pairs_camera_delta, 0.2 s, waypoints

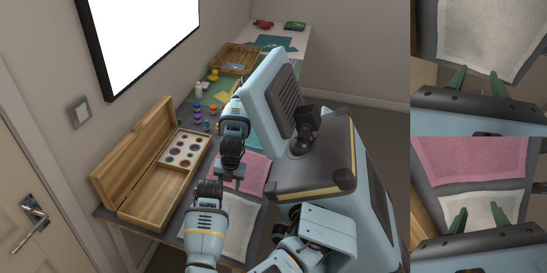R 92 194 1046, 2 76 64, 97 15 -21, 52. L 17 317 905, 1 76 64, 97 15 -20, 52. Base. Camera 899, -2 -77 -64

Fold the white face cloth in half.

R: position x=-2 y=+20 z=+1 rotation rx=+0.1 ry=+4.2 rz=+3.5 | L: position x=-1 y=+11 z=+6 rotation rx=+0.1 ry=+3.8 rz=+3.2
